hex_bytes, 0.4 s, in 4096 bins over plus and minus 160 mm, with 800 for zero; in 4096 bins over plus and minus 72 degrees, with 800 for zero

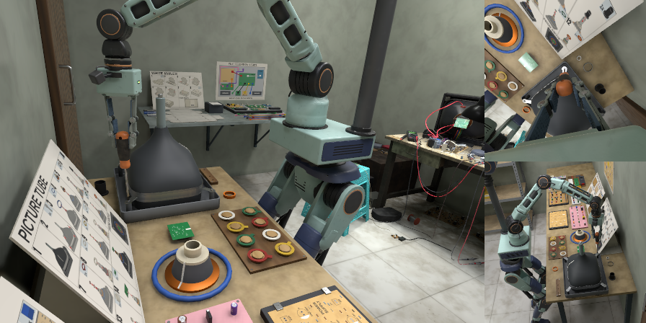R -302 245 794, 0 100 0, -100 0 -1, 31. Base. Camera 480, 2 34 94, 100 -6 0

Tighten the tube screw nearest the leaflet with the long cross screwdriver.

7FF7FA8007FE7FF9D3D78800800800
